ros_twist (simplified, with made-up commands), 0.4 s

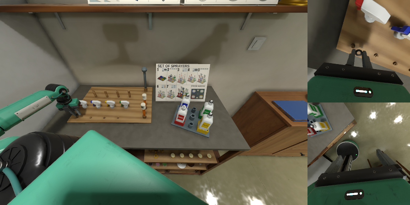R 451 -365 1294, 0 0 -100, 0 -100 0, 110. L 249 728 916, 0 0 -100, 68 -73 0, 22. Base. Head 29 46. Camera 122 41 1488, 61 34 -72, 49 -87 0

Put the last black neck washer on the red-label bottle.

right_twist: {linear: {x: 0.000, y: -0.001, z: 0.000}, angular: {x: 0.00, y: 0.00, z: 0.00}}
right_gripper: {position: 0.110}
left_twist: {linear: {x: 0.103, y: -0.206, z: 0.082}, angular: {x: 0.01, y: 0.00, z: -0.08}}
left_gripper: {position: 0.021}
cmd_vel: {linear: {x: 0.000, y: 0.000}, angular: {z: 0.000}}
head: {pan: 0.00, tilt: 0.00}
